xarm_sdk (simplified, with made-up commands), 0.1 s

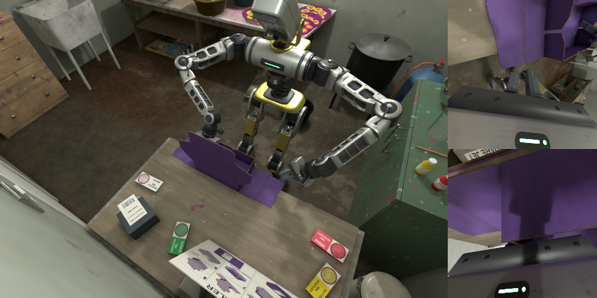R 538 -111 41, 54 3 -84, -5 100 0, 2. L 445 267 89, 6 -61 -79, -27 -77 57, 14. Base. Camera 983 377 969, -47 -37 -80, -57 82 -5
right.set_servo_cartesian([537.6, -110.9, 41.2, 179.9, 32.9, -177.1])
right.set_gripper_position(18)
left.set_servo_cartesian([444.9, 267.1, 89.0, 144.1, -12.2, -10.8])
left.set_gripper_position(107)
base.move(0.0, 0.0, 0.0)

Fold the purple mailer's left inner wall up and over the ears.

right.set_servo_cartesian([535.8, -112.9, 32.4, 179.9, 32.8, -177.2])
right.set_gripper_position(8)
left.set_servo_cartesian([433.7, 300.5, 59.5, 139.6, -8.3, 1.8])
base.move(0.0, -0.1, 0.0)
